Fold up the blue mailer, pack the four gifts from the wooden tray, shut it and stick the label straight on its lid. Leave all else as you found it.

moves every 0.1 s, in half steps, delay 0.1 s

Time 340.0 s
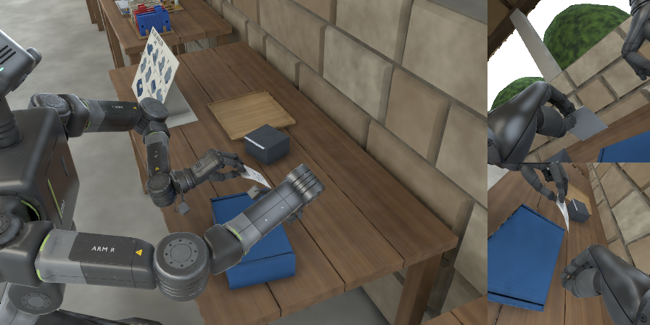C538 R516704452500600500495500600000t515542624i522551626m504550625r488551622l472586609e463657377 L485697490582547533456588483000t515460624i523449625m507449625r490457556l478458551e415684545

L505494382500520500500e540526427
L504492406500516498500e534512442
L503494434500512500500e524508457
R498496500 L500496466e511502477
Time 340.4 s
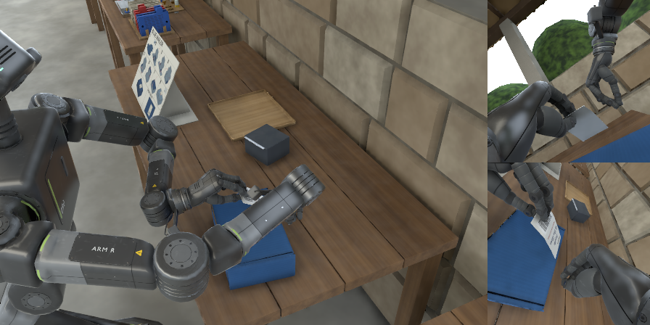C538 R516705452500600500495500600000t515542624i522551626m504550625r488551622l472586609e463657377 L487696465586547522455588489000t515460624i523449625m507449625r490457556l478458551e423691530

L497498490498502500500
hold
hold
hold
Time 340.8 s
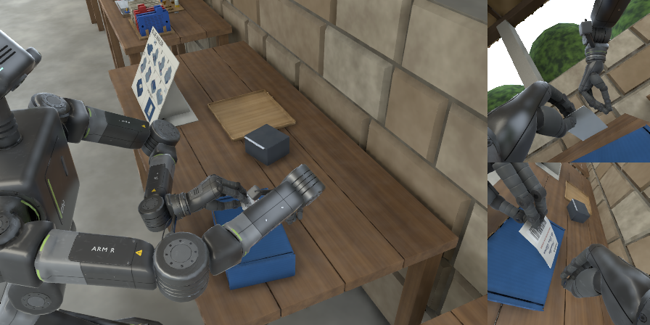C538 R516704452500600500495500600000t515542624i522551626m504550625r488551622l472586609e463657377 L487695461586547520454588489000t515460624i523449625m507449625r490457556l478458551e424691527

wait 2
R498496502 L500498502
hold
Lt500492497i499504499m499506497
R498498502 L498498502
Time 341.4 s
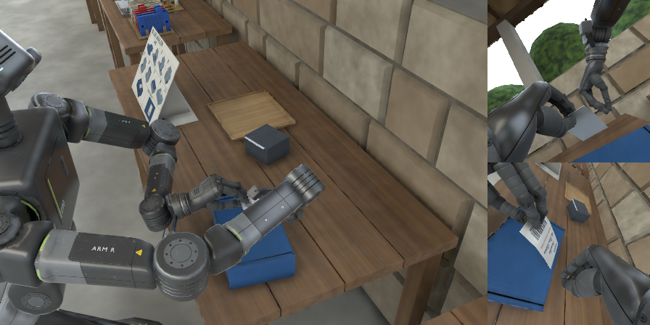C538 R516704452500600500495500600000t515542624i522551626m504550625r488551622l472586609e463657377 L487695461586547520454588489000t515460624i523449625m507449625r490457556l478458551e424691527

hold
hold
L492514499500500498500
L488530496503500496500
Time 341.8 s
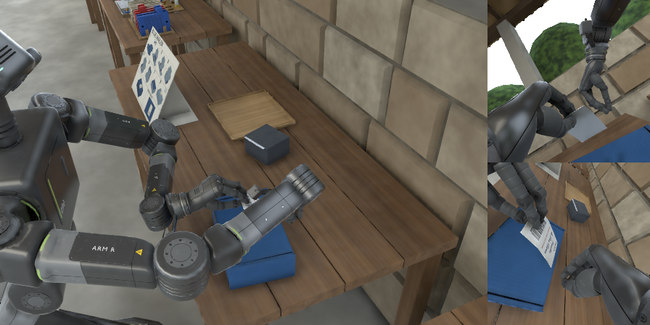C538 R516704453500600500495500600000t515542624i522551626m504550625r488551622l472586609e463657377 L487695461586547520454588489000t515460624i523449625m507449625r490457556l478458551e424691527

L486540496503500494500
L486536496501500494500
L490532499e495512495
R494498501 L494526499
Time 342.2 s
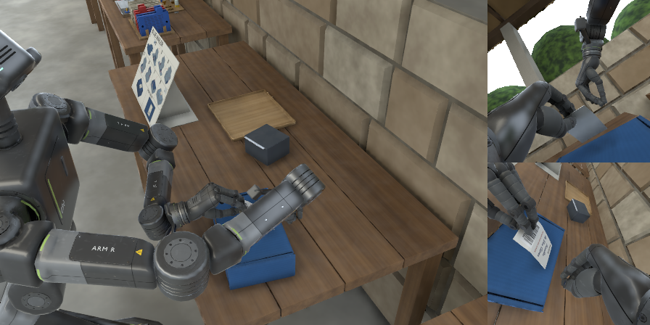C538 R516704453500600500495500600000t515542624i522551626m504550625r488551622l472586609e463657377 L485703461588544520457590490000t515460624i523449625m507449625r490457556l478458551e421695526

R478506511 L492526499
R460514525 L486530496e480524495
R445522535 L484530496e472532494
R436526542 L486530496e474528495
